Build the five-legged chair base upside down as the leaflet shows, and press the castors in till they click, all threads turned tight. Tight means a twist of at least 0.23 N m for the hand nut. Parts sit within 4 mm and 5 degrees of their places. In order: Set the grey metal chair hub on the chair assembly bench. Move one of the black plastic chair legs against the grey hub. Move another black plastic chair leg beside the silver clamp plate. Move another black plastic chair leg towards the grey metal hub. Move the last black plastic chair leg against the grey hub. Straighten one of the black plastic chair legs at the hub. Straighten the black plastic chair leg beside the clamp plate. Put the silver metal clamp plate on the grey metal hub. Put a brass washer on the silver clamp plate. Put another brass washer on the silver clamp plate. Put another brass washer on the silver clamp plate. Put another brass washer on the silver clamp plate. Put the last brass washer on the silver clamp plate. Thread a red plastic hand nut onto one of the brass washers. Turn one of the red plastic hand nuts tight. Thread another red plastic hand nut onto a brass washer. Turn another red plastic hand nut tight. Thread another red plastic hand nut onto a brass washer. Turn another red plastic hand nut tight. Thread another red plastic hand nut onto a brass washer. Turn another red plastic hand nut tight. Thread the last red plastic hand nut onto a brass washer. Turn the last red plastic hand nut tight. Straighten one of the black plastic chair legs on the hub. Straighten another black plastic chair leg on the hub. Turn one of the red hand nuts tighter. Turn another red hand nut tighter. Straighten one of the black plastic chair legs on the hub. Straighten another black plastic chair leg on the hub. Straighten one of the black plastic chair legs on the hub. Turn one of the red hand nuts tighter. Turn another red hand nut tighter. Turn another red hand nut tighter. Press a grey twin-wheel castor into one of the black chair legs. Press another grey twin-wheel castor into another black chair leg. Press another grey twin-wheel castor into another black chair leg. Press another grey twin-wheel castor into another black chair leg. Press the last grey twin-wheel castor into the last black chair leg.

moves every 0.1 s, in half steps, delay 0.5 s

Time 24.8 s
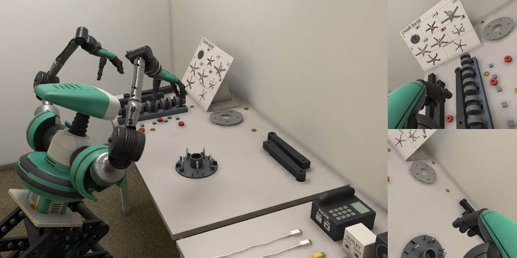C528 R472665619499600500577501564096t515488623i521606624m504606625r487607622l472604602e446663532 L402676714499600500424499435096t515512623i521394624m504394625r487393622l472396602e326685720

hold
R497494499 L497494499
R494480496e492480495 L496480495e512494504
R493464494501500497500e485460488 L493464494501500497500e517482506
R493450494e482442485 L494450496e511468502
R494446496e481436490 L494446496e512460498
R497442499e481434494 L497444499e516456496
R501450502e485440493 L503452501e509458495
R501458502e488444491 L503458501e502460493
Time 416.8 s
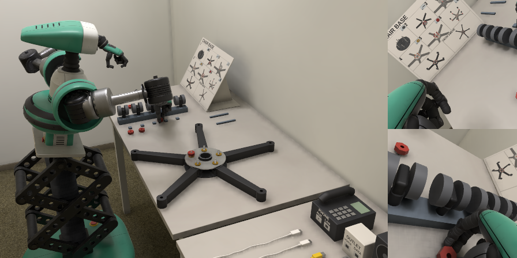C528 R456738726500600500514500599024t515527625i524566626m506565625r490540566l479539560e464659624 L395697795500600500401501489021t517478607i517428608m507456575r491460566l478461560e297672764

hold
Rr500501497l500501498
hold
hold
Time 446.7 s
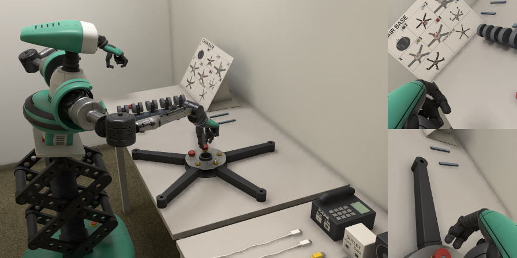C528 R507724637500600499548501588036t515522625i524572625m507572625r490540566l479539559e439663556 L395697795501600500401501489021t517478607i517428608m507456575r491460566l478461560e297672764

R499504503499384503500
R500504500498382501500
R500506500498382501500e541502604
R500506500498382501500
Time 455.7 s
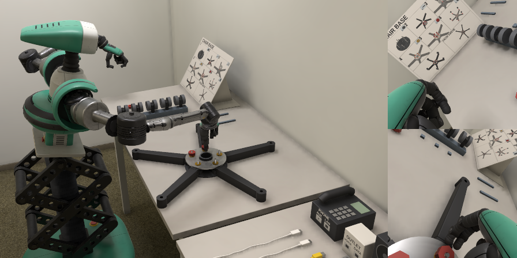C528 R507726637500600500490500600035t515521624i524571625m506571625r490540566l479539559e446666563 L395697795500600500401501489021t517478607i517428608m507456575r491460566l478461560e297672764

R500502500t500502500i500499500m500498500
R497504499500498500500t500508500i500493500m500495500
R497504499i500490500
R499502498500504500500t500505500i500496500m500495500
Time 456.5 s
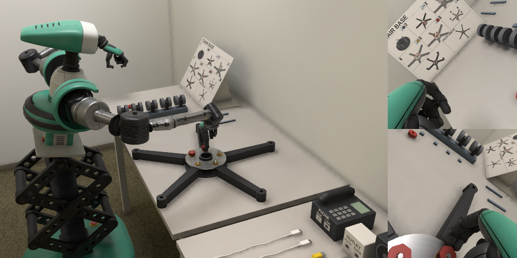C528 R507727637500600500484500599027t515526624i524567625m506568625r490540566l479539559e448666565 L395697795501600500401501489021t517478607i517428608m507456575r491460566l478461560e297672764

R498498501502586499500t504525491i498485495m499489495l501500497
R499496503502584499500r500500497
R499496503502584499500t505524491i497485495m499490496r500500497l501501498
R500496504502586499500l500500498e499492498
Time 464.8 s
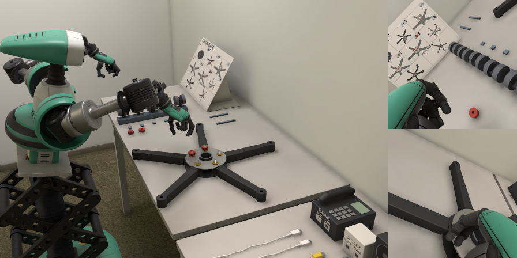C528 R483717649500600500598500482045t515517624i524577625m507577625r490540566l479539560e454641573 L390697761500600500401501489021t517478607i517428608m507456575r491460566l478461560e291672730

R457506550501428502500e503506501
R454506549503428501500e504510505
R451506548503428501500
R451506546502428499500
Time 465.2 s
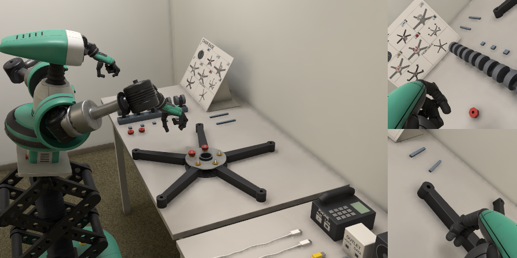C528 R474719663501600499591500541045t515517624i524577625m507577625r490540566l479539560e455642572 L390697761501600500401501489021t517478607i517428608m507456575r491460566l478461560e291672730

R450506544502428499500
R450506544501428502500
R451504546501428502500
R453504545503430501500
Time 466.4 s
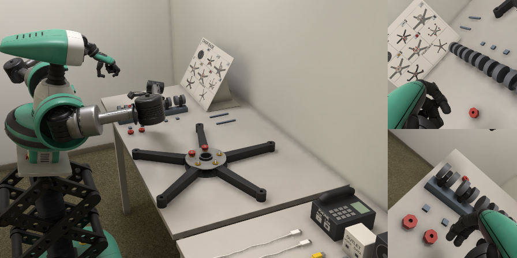C528 R443723694500600499457501590045t515517624i524577625m507577625r490540566l479539560e459661589 L390697761500600501401501489021t517478607i517428608m507456575r491460566l478461560e291672730

hold
hold
R500520500
R498542501
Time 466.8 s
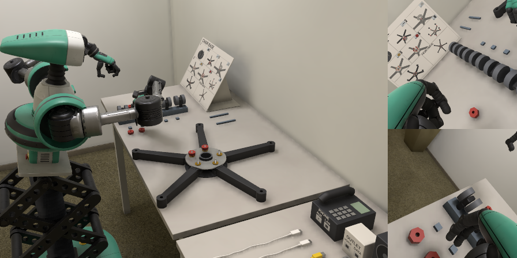C528 R436724700500600500428500570045t515517624i524577625m507577625r490540566l479539560e456668602 L390697761501600500401501489021t517478607i517428608m507456575r491460566l478461560e291672730

R498556501500502500500
R499554503
R498546501
R498534501
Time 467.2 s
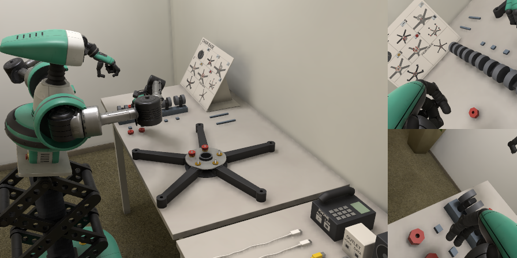C528 R436724700500600500428500569045t515517624i524577625m507577625r490540566l479539560e456669603 L390697761500600500401501489021t517478607i517428608m507456575r491460566l478461560e291672730

R500516500e500502500
hold
hold
hold
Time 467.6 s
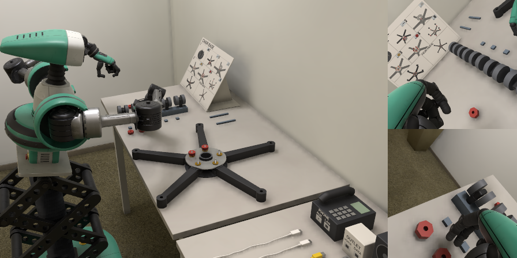C528 R436736701500600500428500570045t515517624i524577625m507577625r490540566l479539560e455675604 L390697761500600500401501489021t517478607i517428608m507456575r491460566l478461560e291672730

Rt500505500i500495500m500495500
hold
Rt500505500i500495500m500495500
Rt500504500i500495500m500495500
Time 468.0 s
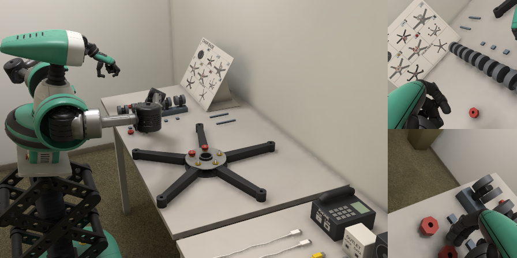C528 R436739701500600500428500570045t515517624i524577625m507577625r490540566l479539560e455676604 L390697761500600500401501489021t517478607i517428608m507456575r491460566l478461560e291672730

Rt500504500i500495500m500495500
Rt500504500i500495500m500495500
Rt500504500i500495500m500495500
Rt500504500i500495500m500495500
Rt500499500i500497500m500499500
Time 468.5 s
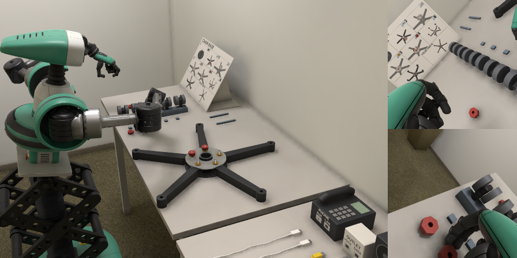C528 R436739701500600500428500570036t515522624i524572625m507572625r490540566l479539560e455676604 L390697761501600500401501489021t517478607i517428608m507456575r491460566l478461560e291672730

Rt501508498i499497499m500497498r500500499l500500499
Rt501517495i499494498m499494497r500500497l500500497
Rt502523493i499491497m499491496l501500497
Ri499490497r500500497
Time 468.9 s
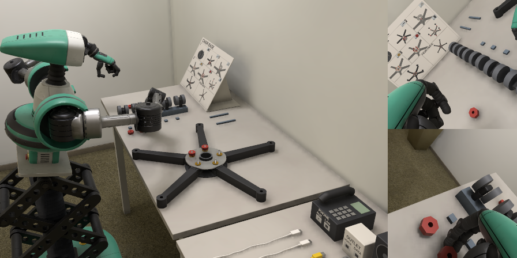C528 R436739701500600500428500570025t515526625i524565626m507565626r490540566l479539560e455676604 L390697761501600500401501489021t517478607i517428608m507456575r491460566l478461560e291672730

Ri498489497m500489496r500500497l501501498
Rl501500498
Rr500500497l500500498
Rl500500498
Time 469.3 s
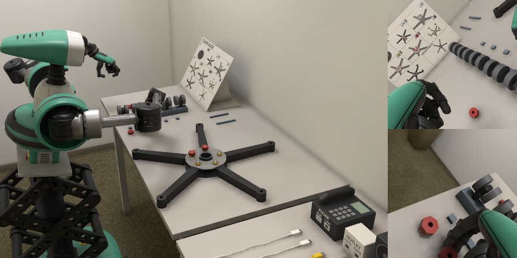C528 R436739701500600500428500570022t515527624i524564625m506564625r490540564l478539558e455676604 L390697761500600500401501489021t517478607i517428608m507456575r491460566l478461560e291672730

Rr500501497l500500498
hold
Rr500501498l500501498
R500494500
R500486500
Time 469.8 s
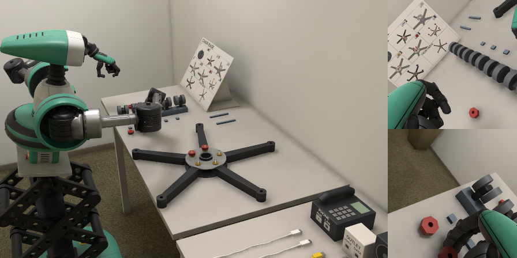C528 R436739701500600500428500570021t515528624i524563626m506564625r490540561l479540555e455676604 L390697761500600500401501489021t517478607i517428608m507456575r491460566l478461560e291672730

R499472498r499501499l500501499
R499458498
R499446498
R500438500m499490496r500501499e501466497
R500442500
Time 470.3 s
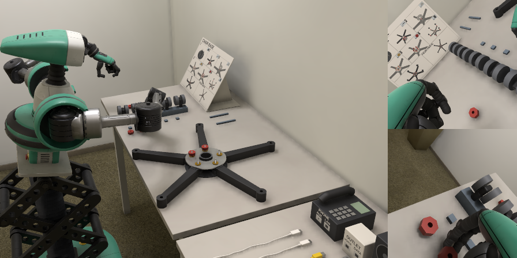C528 R436738701500600500428500570021t515528624i524563626m506564625r490541557l478541552e455676604 L390697761500600500401501489021t517478607i517428608m507456575r491460566l478461560e291672730

R500452500
R499470498
Rt501518495i499491497m500492497
Rt501514497i499493498m500493498
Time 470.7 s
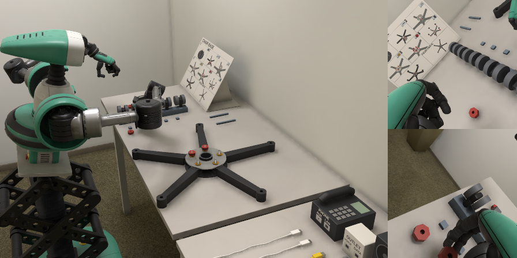C528 R436729700500600500428500570021t515528624i524563626m506564625r490542556l478542551e456673603 L390697761501600500401501489021t517478607i517428608m507456575r491460566l478461560e291672730

hold
Rt501515496
R503484497500498500500
R507460489500496500500
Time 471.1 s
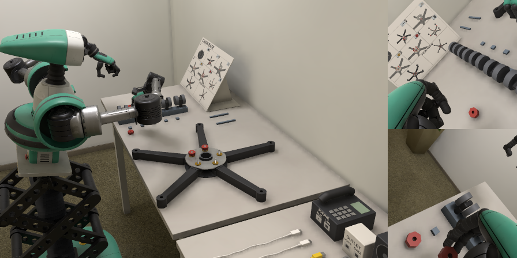C528 R436720700500600500428500570021t515528624i523564626m506564625r490543556l478542551e456667603 L390697761500600500401501489021t517478607i517428608m507456575r491460566l478461560e291672730

R519444472499488498500
R538444446499478498500e510480469
R553458425500468500500t501516496m500492497e512488457
R564480413500462500500t502518494i499491497m500491496e512502453
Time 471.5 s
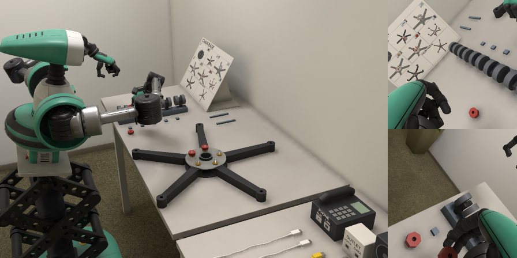C528 R436720700500600500428500570022t515527624i524563626m506564625r490543556l478542551e456667603 L390697761500600500401501489021t517478607i517428608m507456575r491460566l478461560e291672730

R568496407498460501500t502520494i499490497m500490496e511510453
R569502404498460501500t502521494e508512459
R569502404498460501500e506508464
R569502404496458501500e503502469
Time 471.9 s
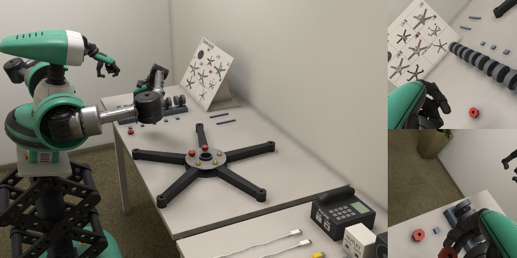C528 R441709692501600500421500561022t515527624i524563626m506564625r490543556l478542551e457664599 L390697761501600500401501489021t517478607i517428608m507456575r491460566l478461560e291672730

R567504405496458501500e503502473
R567502405496458501500e501500474
R569500404497458499500e502498476
R569502404497458499500e501494478
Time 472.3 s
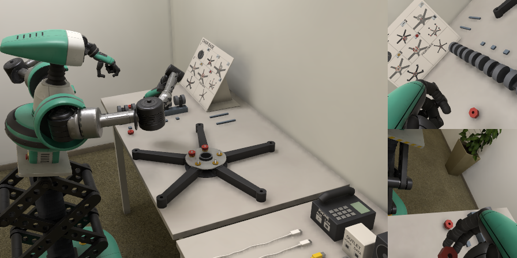C528 R455708673500600501407499536021t515528624i524563625m506564625r490543556l478542551e459665589 L390697761501600500401501489021t517478607i517428608m507456575r491460566l478461560e291672730

R567502405496460500500e499478481
R567500405496458501500e496456482
R565502406496458501500e491436488
R567502405496458500500e489428498
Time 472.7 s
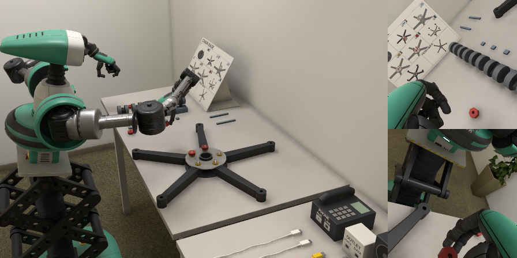C528 R467708656499600500401499511021t515528624i524563625m506564625r490543556l478542551e460666582 L390697761501600500401501489021t517478607i517428608m507456575r491460566l478461560e291672730

R566506407497460499500e488438502
R563516411498462501500e492464503
R552526428498470501500e498490501
R534538453497480499500e502506499
